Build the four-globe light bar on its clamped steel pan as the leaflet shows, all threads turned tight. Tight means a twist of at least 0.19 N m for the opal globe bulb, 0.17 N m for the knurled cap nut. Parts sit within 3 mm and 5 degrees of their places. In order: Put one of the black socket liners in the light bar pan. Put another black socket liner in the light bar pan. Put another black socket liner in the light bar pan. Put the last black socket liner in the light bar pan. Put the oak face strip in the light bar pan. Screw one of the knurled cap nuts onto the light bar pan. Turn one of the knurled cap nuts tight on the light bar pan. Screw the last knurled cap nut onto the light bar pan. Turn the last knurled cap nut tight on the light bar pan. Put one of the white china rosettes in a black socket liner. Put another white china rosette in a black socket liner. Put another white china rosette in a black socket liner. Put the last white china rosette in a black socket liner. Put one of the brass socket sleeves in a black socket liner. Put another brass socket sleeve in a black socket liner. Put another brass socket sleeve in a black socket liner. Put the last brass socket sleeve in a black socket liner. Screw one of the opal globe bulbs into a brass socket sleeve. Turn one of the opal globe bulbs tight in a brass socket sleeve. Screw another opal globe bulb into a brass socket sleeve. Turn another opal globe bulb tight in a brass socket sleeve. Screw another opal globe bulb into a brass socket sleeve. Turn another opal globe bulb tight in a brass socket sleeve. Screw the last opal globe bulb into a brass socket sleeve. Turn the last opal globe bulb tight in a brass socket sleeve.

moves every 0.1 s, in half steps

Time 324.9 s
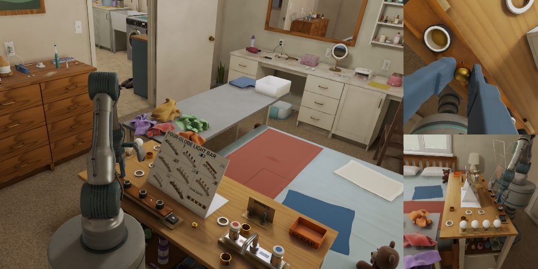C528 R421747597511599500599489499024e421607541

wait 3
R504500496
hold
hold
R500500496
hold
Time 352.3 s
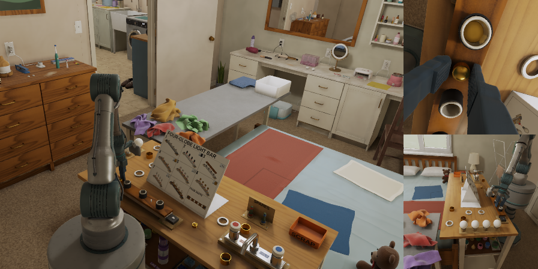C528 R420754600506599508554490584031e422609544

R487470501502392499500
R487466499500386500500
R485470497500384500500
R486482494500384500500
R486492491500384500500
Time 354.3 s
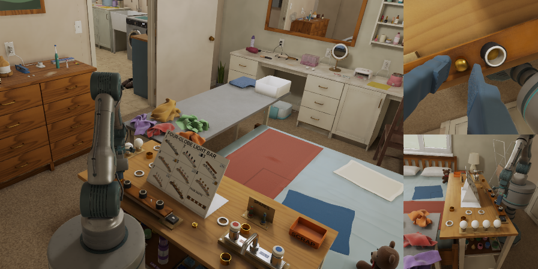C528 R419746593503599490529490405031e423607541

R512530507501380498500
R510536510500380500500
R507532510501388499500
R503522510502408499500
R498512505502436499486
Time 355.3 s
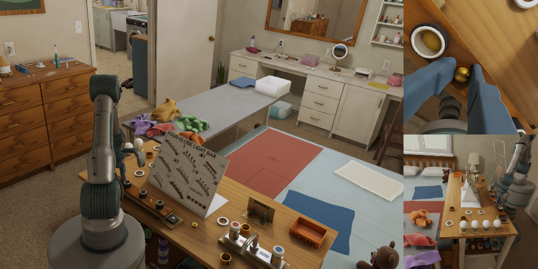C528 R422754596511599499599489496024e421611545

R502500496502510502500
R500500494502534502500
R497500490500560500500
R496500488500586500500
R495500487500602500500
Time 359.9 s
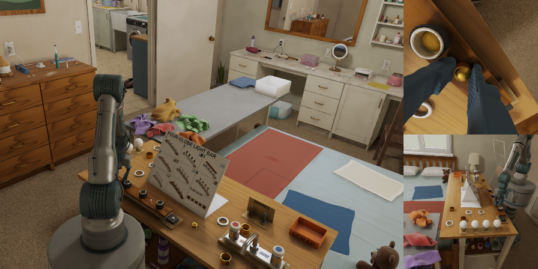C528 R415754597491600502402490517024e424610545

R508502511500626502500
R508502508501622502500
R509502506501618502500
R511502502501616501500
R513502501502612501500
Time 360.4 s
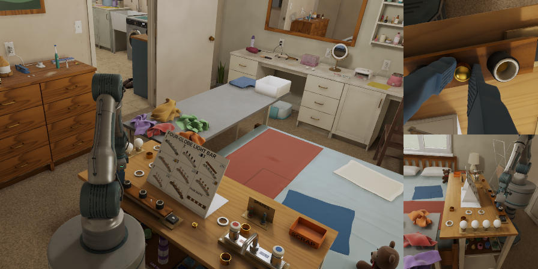C528 R417754599496599510466490594023e423609544

R513502500502610501500
R511502496500612500500
R512504494500610500500
R511504493500594498500
R508504494502572499500
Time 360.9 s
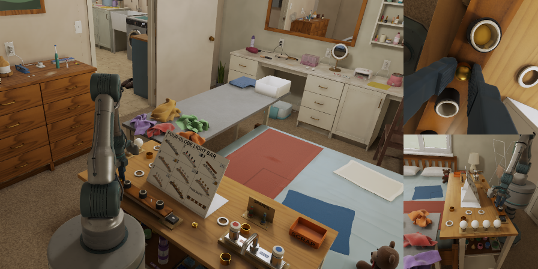C528 R420754599504599509548490587023e422609544

R505504497502540499500
R503504498500518500500
hold
hold
R501504499500502500510
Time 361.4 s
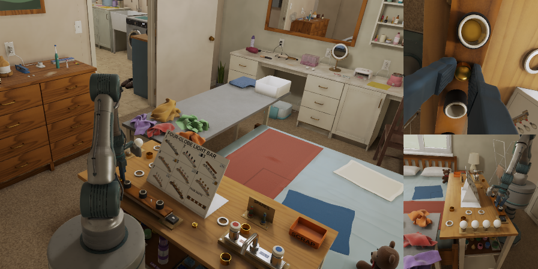C528 R420754599507599508567490574023e421609544

R501504499500502500507
hold
hold
R499500499501494499500
R499498501501472499500
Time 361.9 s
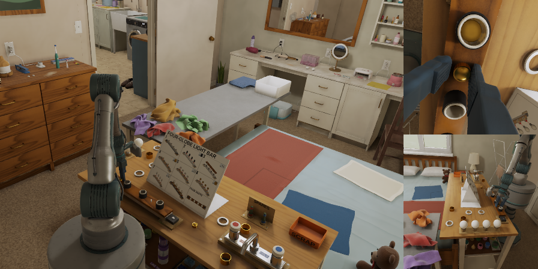C528 R420754599507599508565489575030e421610544

R496500504500448500500
R494500505500426500500
R490500504500414500500
R491500500500418500500
R493500496500434500485
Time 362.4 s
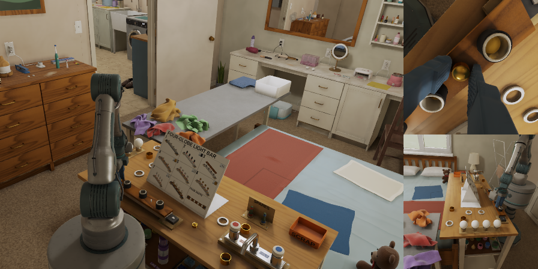C528 R419754600501599510507490599030e422609544

R495502495500462500500
hold
hold
R500500500502506502500
R502500498502522502500
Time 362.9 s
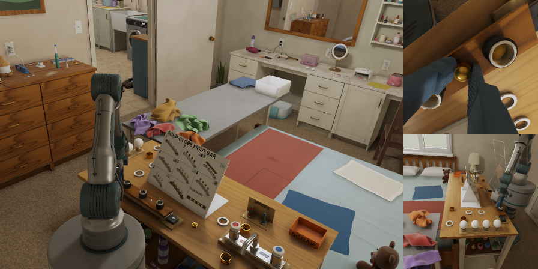C528 R418754600500599511497489599024e423609544

R504500498500540500500
R506500496500550500500
R506502498502548500500
R504502497502530500500
R501502498500512500500
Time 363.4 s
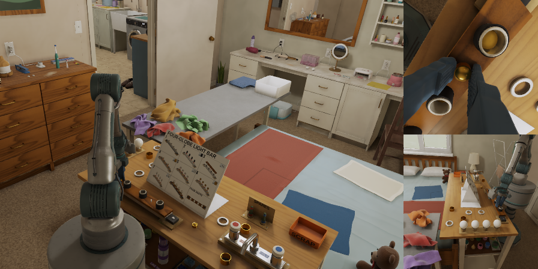C528 R419754599503599510529489595024e422609544

hold
hold
R501502497500520500500
R503502497500538500500
R505502496500548500500
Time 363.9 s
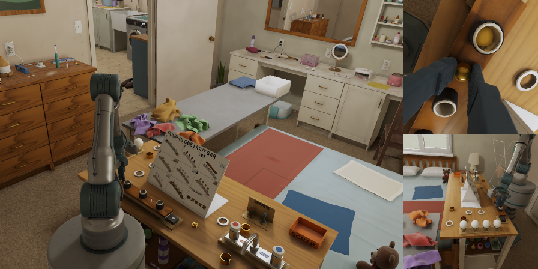C528 R420754599505599509546490588023e422609544

R506502495502546499490
R505502497502532499500
hold
hold
hold
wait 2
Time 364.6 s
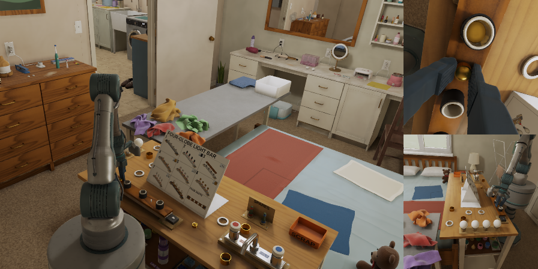C528 R420754599507599509560489579023e421609544

R502502499500522500500
R504502495500542500500
R503502495501552502500
R504502493501550501500
R502502494500534500500
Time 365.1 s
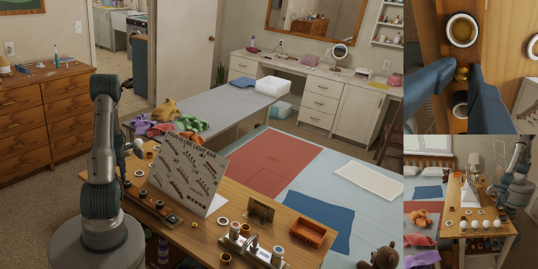C528 R421754598508599506583490555024e421610544

hold
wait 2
R501502498500500500510
R501502498500500500507
hold
hold
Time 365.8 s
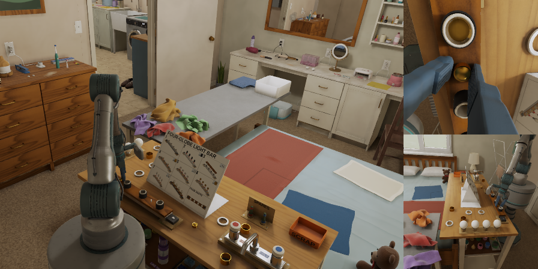C528 R421754598509599505584490553031e421610544

R499502497
hold
R498502499500486500500
R499502502500462500500
R498502506500436500500
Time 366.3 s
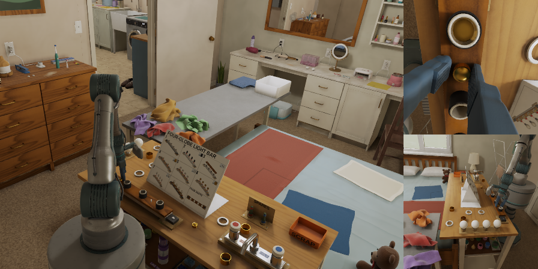C528 R421754599508599507574490566031e421610545

R495500506501418498500
R493500504501416499500
R490500500500424500500
R493500499501446502485
R497500497501472502500
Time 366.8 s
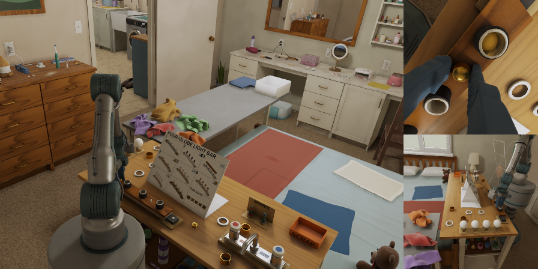C528 R419754600503599510523489597030e422609544

hold
hold
hold
hold
R502500500500512500500
R503500497500530500500
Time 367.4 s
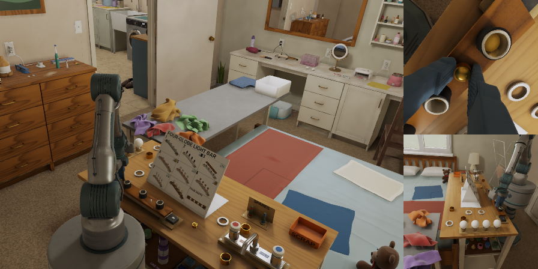C528 R419754600502599510524490597024e422609544

R505500497502544500500
R505500496502550499500
R503500497502540499490
R501500497500522500500
hold
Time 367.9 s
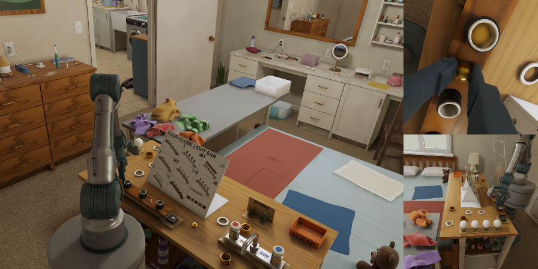C528 R420754599506599509553489584022e421609544

R502500499
hold
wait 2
R503500498500516500500
R503500498500530500500
R504502495500540500500
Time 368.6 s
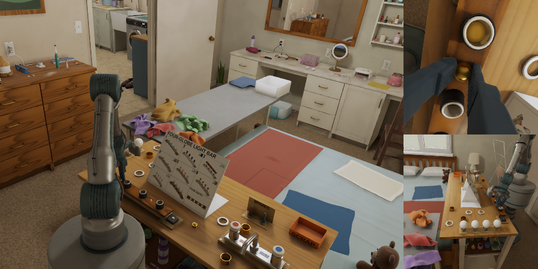C528 R420754599507599508563490577023e421609544

R502502496503538500500
R502502496502526499500
hold
hold
hold
R500502497501502501510
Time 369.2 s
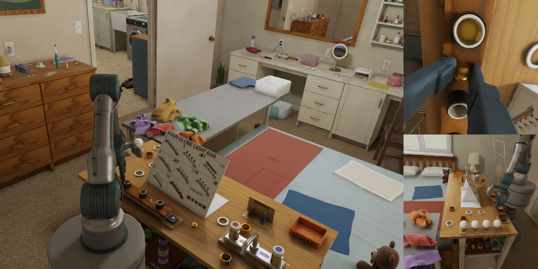C528 R421754599508599507573489568023e421610544

R500502497501502501507
hold
R500502497500502500500
R501490499
R503468500
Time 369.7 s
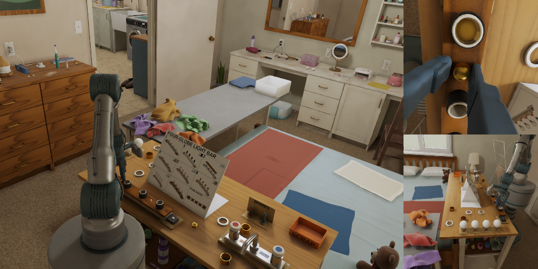C528 R421753599508599507573489567031e421609544

R508448497500498500514
R515446492500496500500
R533454479500486500500
R558466464500474500500
R585476446500464500500
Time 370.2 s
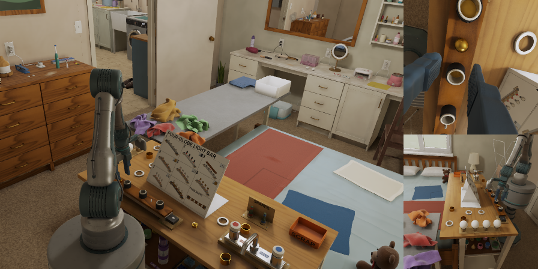C528 R427742595507599508567489574045e426602534

R604484433500456500500
R612490425499452498500
R614496422499450498500
R615500422499448498500
R616502421499448498500
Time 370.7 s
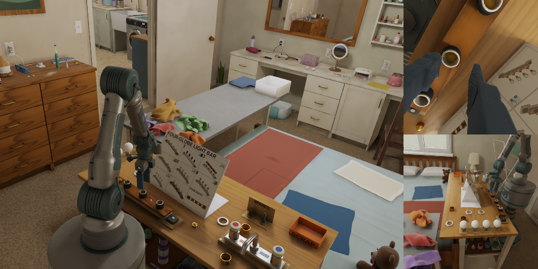C528 R457739576502599510527489596045e440596522

R615504422499450498500
R616508422500450498500
R615514423499450496500
R614522422500450496500
R613532422498452498500
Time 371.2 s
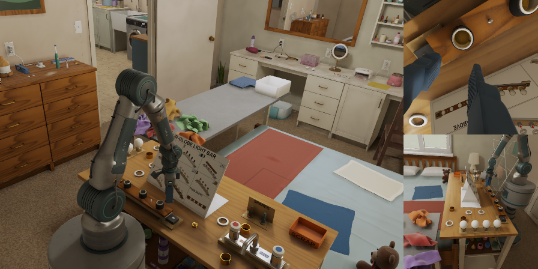C528 R486742557498599512484488598045e456595514

R614538424498454498500
R609540429498456498500
R599540433499460498500
R581538445497466497500
R558536461497476497500
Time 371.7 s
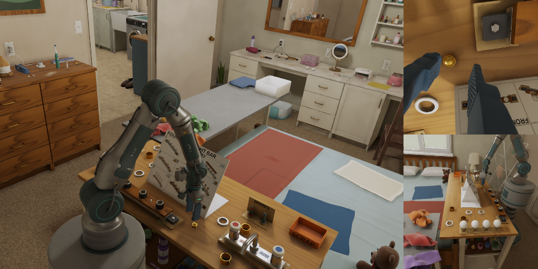C528 R510751541495599510451489587045e476602511

R532528478498486499500
hold
hold
R498500499499500497500
hold
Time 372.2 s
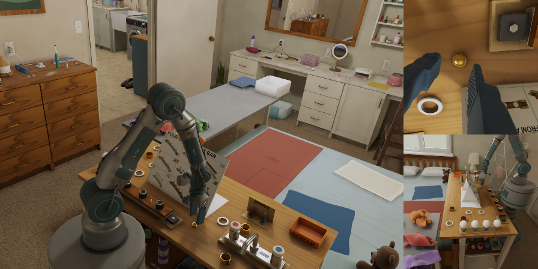C528 R513754539495599509448489585045e480605511

hold
hold
hold
R497502501
R496502502
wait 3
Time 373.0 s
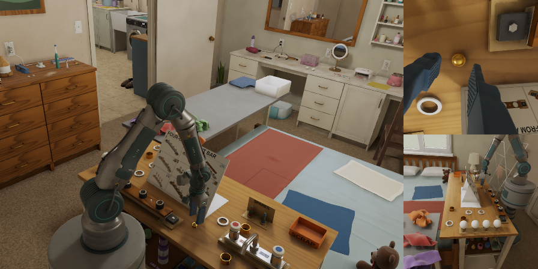C528 R513754539495599509448489585045e480605511

R498514496
R498528496
R499536494
R499536494
R500534496
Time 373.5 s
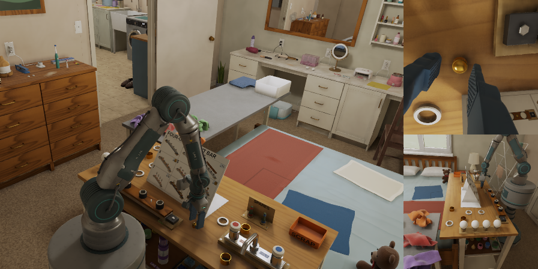C528 R513761538495599509448489585045e484609513

R498532499
R498526499
R497520498
R499512497
R499508497
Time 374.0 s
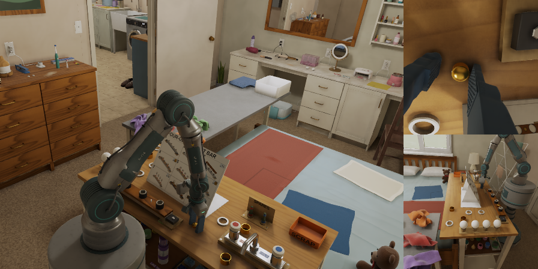C528 R513765538495599509448489585045e488613515

hold
hold
hold
R498502499500500500471
hold
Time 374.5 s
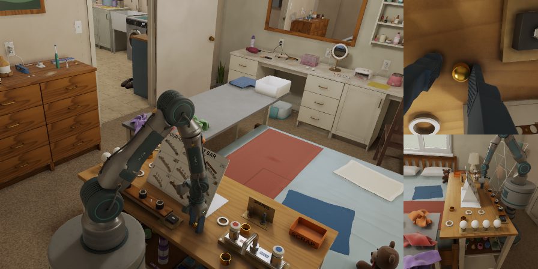C528 R513766538495599509448490585035e488613515

hold
hold
hold
hold
R498478499
R498454499500500500490
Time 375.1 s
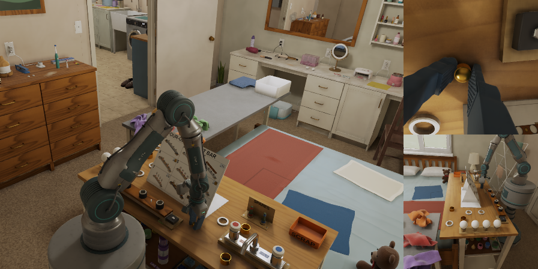C528 R513765538495599509448489585022e488612515

R498428499
R497418498
R497412498
R497418498
R498434499
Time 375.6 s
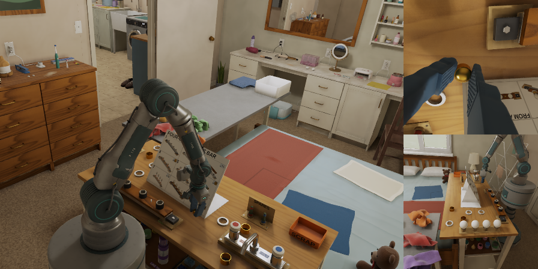C528 R513744538495599509448490585022e473600506

R497452501
R499476502
hold
hold
R498500499
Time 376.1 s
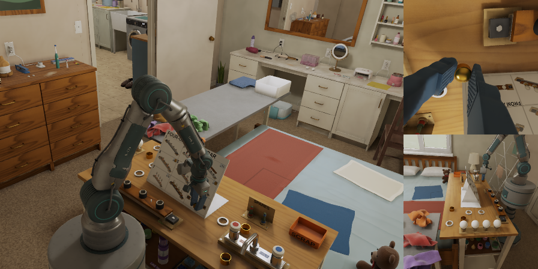C528 R513738538495599509448490585022e469597504

hold
B500503500
B500511500
B500524500
B499537500
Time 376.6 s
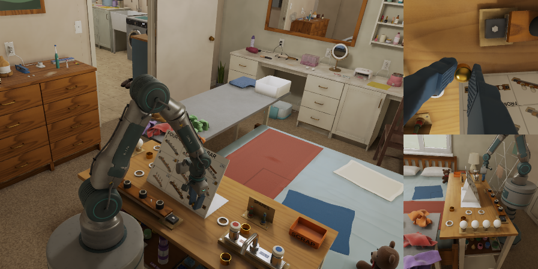C528 R510738540494599509448489585022e466597506

B499549500
B499558500
B500565500
B499568500
B499569500
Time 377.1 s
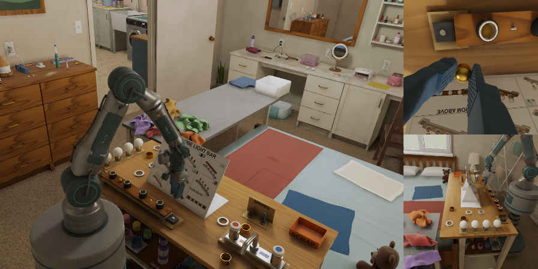C528 R489738556495599509448489585022e443597524

B499567501
B499562501
B499555500
R499502497 B499545500
B500534500
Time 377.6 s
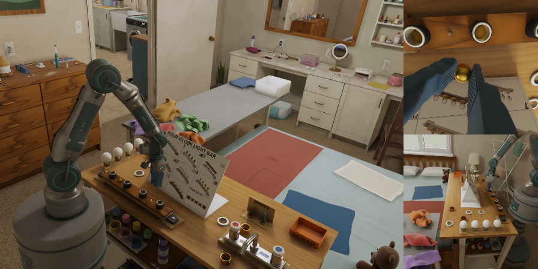C528 R465738576495599509448490585022e419597542

B500521500
hold
hold
hold
hold
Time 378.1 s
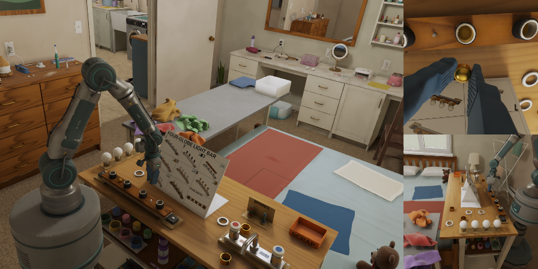C528 R459738580495599509448489585022e415597545

hold
R499502494500482500500
R499502490500464500500
R501504484500444500500
R501506480500430500500
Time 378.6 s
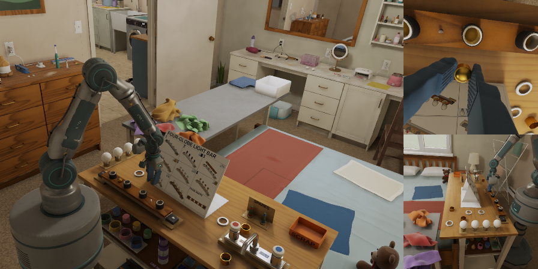C528 R459738578493599508431489571022e416597545

R501508476500418500500
R503506475497414500500
R502506476497412499500
R504506475497410499500
R503506475500410500500
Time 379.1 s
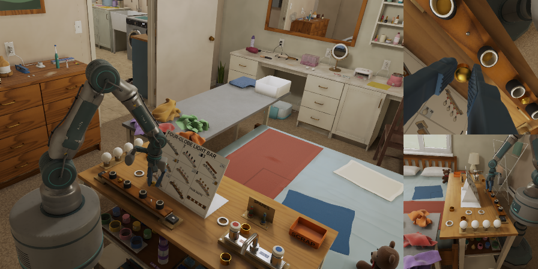C528 R460740572489599500401489505022e419599545

R505506476500410500500
R505506476500412500500
R505506476498412499500
R503506475498410499500
R504508476498410499500
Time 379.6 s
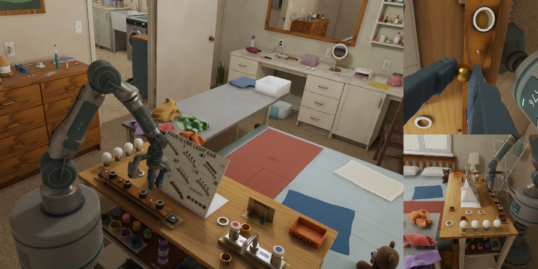C528 R462741566492599493427489433022e420599545

R503510476500412497500
R504510476500412500500
R502510476500410500500
R504508477499412498500
R502508479500420498500
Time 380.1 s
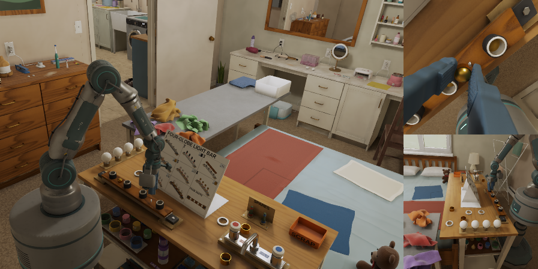C528 R463743561499599489496489401022e419599544

R503510484500430498500
R501514488500446500500
R500518492500462500500
R500512494500480500500
R499506497
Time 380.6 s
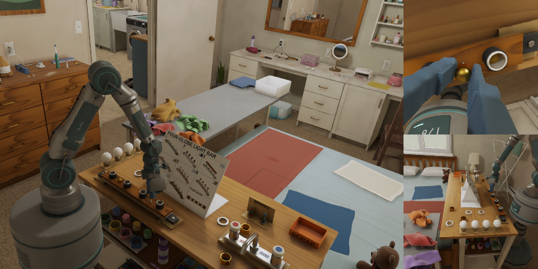C528 R464746558504599490538490408022e421599544

hold
hold
hold
R496514498
R494524498
R496526498
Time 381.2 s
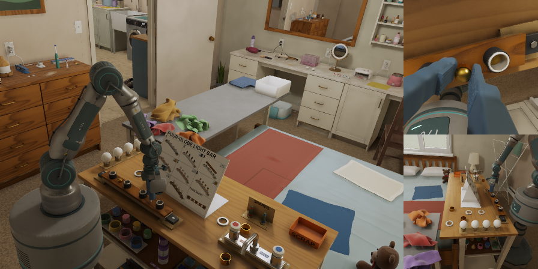C528 R464748558504599490538490408022e423600545

R498518499
R498514499
R498514499
R498512499
R498512499
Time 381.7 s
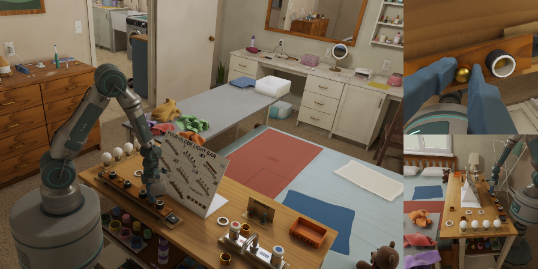C528 R464752558504599490538490408022e426602546

R496510498
R498508499
R498506499
hold
hold
R496506498500524500500
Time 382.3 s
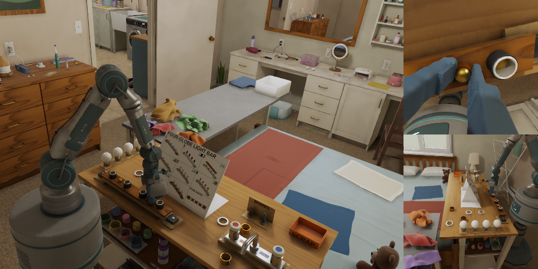C528 R464753558504599490538490408022e426603547

R493504497500554500500
R488504498501586498500
R486504499500608500500
R486504503500620500500
R484504504500624500500
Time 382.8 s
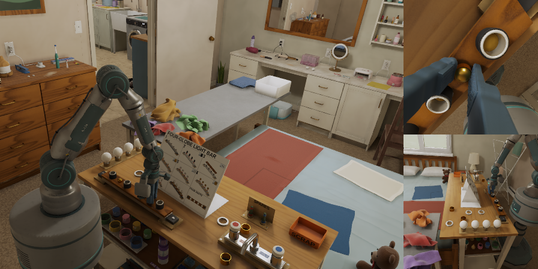C528 R461753557497599490466489407022e427604547

R486504507500624500500
R488504510503624501500
R491504511503624500500
R494504513502624501500
R497504514500624500500
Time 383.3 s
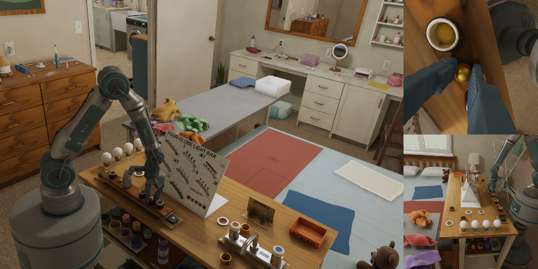C528 R459753560490599499402490485022e429604545

R500504514500624500500
R503504514502624500500
R506504513502622499500
R508504511502622499500
R511504509503624500500
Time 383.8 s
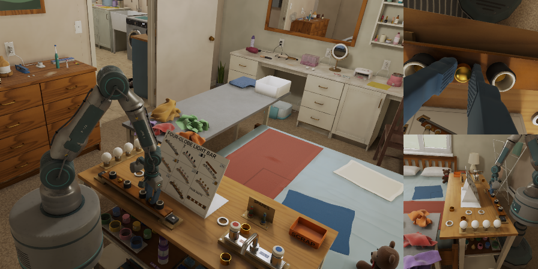C528 R460754563494600508440490579022e428603543

R512504507503624500500
R514504504503622499500
R514504501502618500500
R514504498502616500500
R511504496502608498500
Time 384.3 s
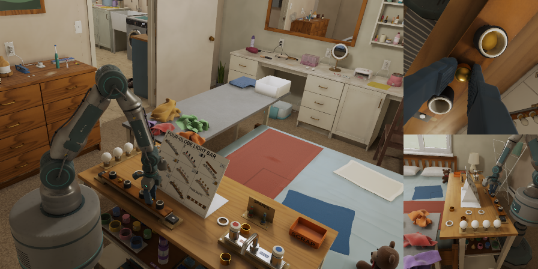C528 R463754563503600509538490592022e427602543

R510504494501598497500
R507504493502592499500
R506504492501590499500
R505504491501588498500
R503504490501584498500
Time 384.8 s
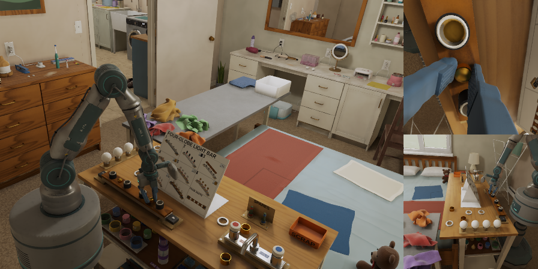C528 R465754562509600504590490542022e426602545

R504504491501578498500
R502504492500562498500
R500504496500534498500
hold
hold
